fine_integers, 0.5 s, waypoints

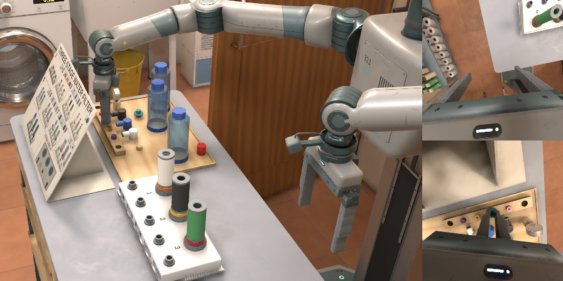R 724 -530 45, 0 0 -100, -35 -94 0, 14. L 468 352 307, 0 0 -100, 0 -100 0, 128. Base. Camera 1021 1113 1110, -31 -76 -57, -94 34 6
72385,-53004,4530,-30881,5604,-44,1423,46788,35215,30661,31411,6,-31,12800,0,0,0

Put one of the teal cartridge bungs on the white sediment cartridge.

69049,-37254,13591,-30953,5190,11,0,46744,35237,30683,31408,6,-12,12800,5,-15,0
